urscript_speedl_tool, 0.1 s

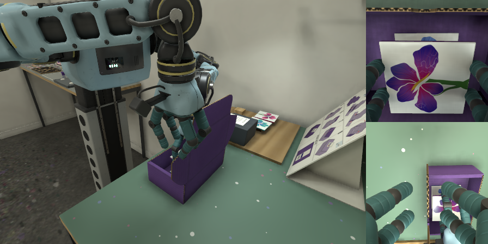R -1 203 307, 5 99 10, -77 -3 63, 30, tips 19 -23 131, 19 23 131, -19 23 131, -19 -23 131. L 35 346 457, 0 100 0, 63 0 77, 90, tips 19 53 132, 19 -53 132, -19 -53 132, -19 53 132. Base. Camera 416, 1 45 89, 100 -3 0

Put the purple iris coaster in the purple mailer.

speedl(in_tool([0.000, 0.000, 0.000, 0.00, 0.00, 0.00]), a=5) # right
rq_move(187) # right
set_thumb([0.000, 0.000, 0.000]) # right
set_index([0.000, 0.000, 0.000]) # right
set_middle([0.000, 0.000, 0.000]) # right
set_ring([0.000, 0.000, 0.000]) # right
speedl(in_tool([0.001, 0.002, 0.093, 0.00, 0.00, 0.00]), a=5) # left
rq_move(84) # left
set_thumb([0.000, 0.000, 0.000]) # left
set_index([0.000, 0.000, 0.000]) # left
set_middle([0.000, 0.000, 0.000]) # left
set_ring([0.000, 0.000, 0.000]) # left
set_base([0.000, 0.000, 0.00])
